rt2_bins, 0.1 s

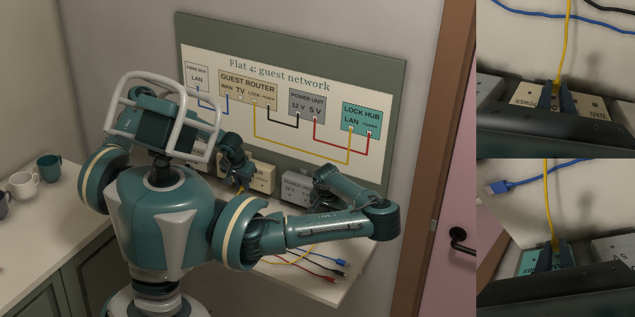R 477 -265 83, 33 -1 -94, -2 100 -2, 15. L 478 53 83, 32 0 -95, 1 100 0, 15. Base. Camera -884 -794 1284, 70 44 -56, 52 -85 -2

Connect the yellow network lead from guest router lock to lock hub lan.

0 129 128 127 129 126 128 255 130 129 128 128 128 128 255 128 128 128
